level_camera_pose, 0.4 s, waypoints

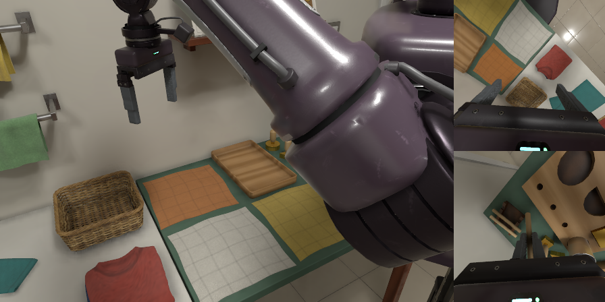R 365 532 1076, -11 93 34, -11 33 -94, 11. L -156 243 602, 0 100 0, -45 0 -89, 110. Base. Camera 648, -2 51 86, 100 4 0
R591633519489593534489533406011 L461561401500600500455500411110 B500500500

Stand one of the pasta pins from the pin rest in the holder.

R589633510465583543453524415000
